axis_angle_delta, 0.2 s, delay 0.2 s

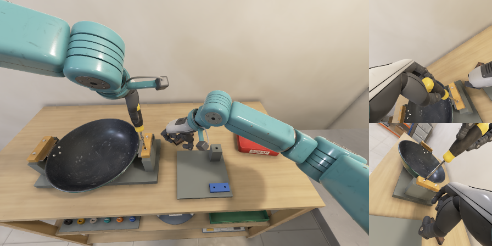R 459 2 143, 0 0 -100, 48 88 0, 23, tips 16 21 106, 17 73 108, 6 44 74. L 461 117 295, 0 0 -100, -97 -26 0, 22, tips 15 -26 124, 23 -64 126, 6 -63 125. Base. Head -3 46. Camera 144 -4 576, 70 -4 -72, -5 -100 0

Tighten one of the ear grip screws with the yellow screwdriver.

right position: 0.0 0.0 0.0; rotation: -0.89 0.45 -0.12 0.1; thumb: 0.0 0.0 0.0; index: 0.0 0.0 0.0; middle: 0.0 0.0 0.0
left position: -0.1 0.0 -0.3; rotation: 0.00 0.00 -1.00 48.9; gripper: 0.8; thumb: 0.2 -2.3 -0.7; index: -0.2 1.3 -0.4; middle: 0.0 0.9 -0.3
